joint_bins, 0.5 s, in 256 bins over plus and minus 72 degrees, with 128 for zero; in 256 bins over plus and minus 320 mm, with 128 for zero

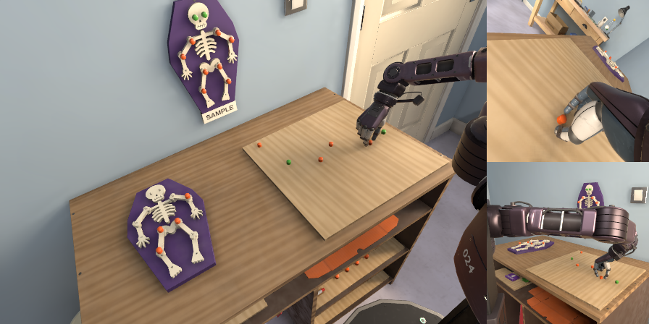R joints 85 129 -109 93 132 -66 -96, 137 -513 23, 0 0 -100, 72 69 0, 14, tips 13 20 104, 13 57 105, 5 37 62, -9 34 56, -18 33 50. Torso joints 605. Base. Camera 384 197 640, 17 -70 -69, -99 -10 -13

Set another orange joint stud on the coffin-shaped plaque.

128 128 128 128 128 128 128 33 128 128 128 128 125 128 128 128 128 128 128 128 128 128 128 128 128 128 128
